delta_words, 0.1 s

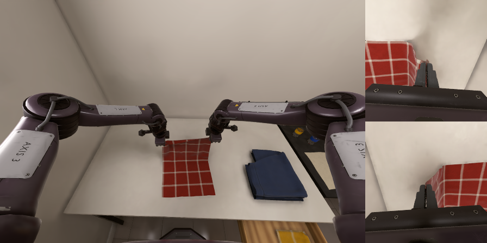R 167 621 462, -1 97 26, 3 26 -97, 2. L -117 636 451, -1 97 26, -4 -26 97, 2. Base. Head 0 46. Camera 1645, 0 72 69, 100 0 0

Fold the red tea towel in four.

R down 3 near 7 tipaway 0 open 1 L down 3 near 6 open 1 B500500500 E500501
